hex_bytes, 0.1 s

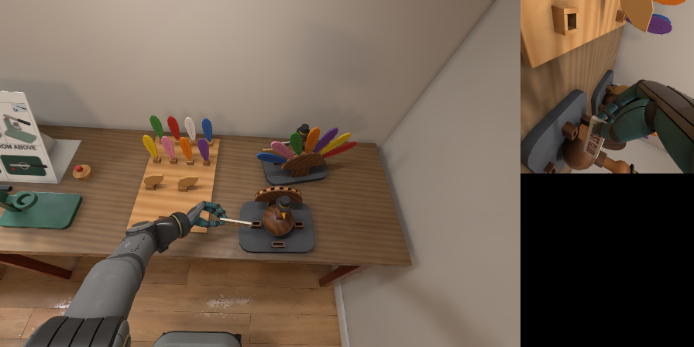R -71 669 259, 84 55 -6, 5 4 100, 2, tips 13 32 105, 17 47 105, 3 46 105. Base. Camera 770, 5 85 53, 100 -6 0

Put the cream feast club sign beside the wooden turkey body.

75479F8E07CF7EC7CDFFF800800800800800800800800800800800800
